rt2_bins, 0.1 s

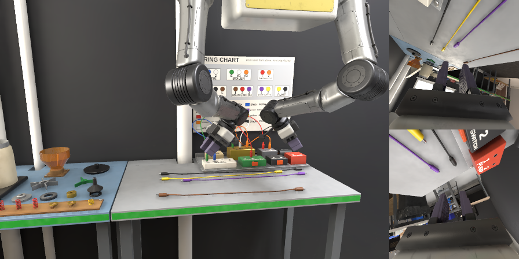R 129 -185 121, -4 -62 -78, 92 -32 21, 26. L 113 185 119, -3 63 -78, -93 -30 -21, 26. Base. Camera -770 379 368, 97 -16 -19, -16 -99 0

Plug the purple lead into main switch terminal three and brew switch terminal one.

0 124 127 123 118 136 135 185 127 136 123 137 134 122 185 128 128 128
